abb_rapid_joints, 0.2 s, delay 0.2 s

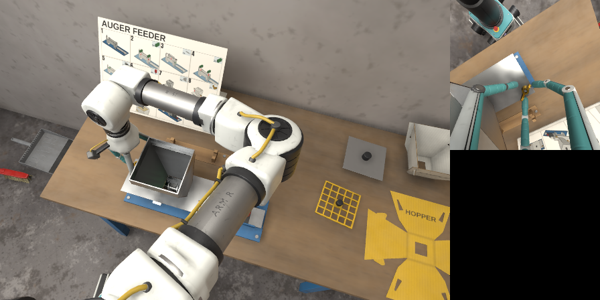R joints 74 43 -91 102 -104 82 -131, 459 -121 104, -1 0 -100, 98 19 -1, 36, tips 0 -24 200, 21 12 200, -22 13 200. Torso joints 451. Base. Camera 72 -327 933, 46 -6 -89, -5 -100 4
MoveAbsJ [74.5,42.6,-90.6,101.9,-103.9,81.8,-130.6], vmax, fine, tool0;
g_MoveTo 36.5;
Set_thumb [0.0,-24.4,199.7];
Set_index [21.3,12.1,199.9];
Set_middle [-21.6,12.6,199.9];
Set_torso [450.6];
Set_base [0.0,0.0,0.0];

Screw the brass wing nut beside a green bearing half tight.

MoveAbsJ [77.0,40.8,-89.5,99.3,-100.0,85.6,-134.6], vmax, fine, tool0;
Set_thumb [0.0,-24.5,199.7];
Set_index [21.2,12.8,199.8];
Set_middle [-21.2,12.6,199.9];
Set_base [0.1,0.1,0.0];
